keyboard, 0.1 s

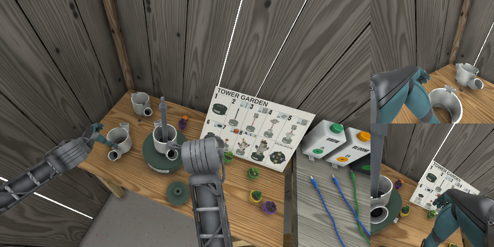R 95 528 266, 0 100 0, 52 0 85, 96, tips 15 -12 123, 21 106 124, 4 106 125, -13 107 122. L -305 650 417, 46 79 42, 67 1 -74, 96, tips 15 18 120, 21 -112 121, 4 -112 123, -13 -113 118. Base. Camera 779, 4 79 61, 100 -5 0

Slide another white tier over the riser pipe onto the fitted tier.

L> d8 f12 w7
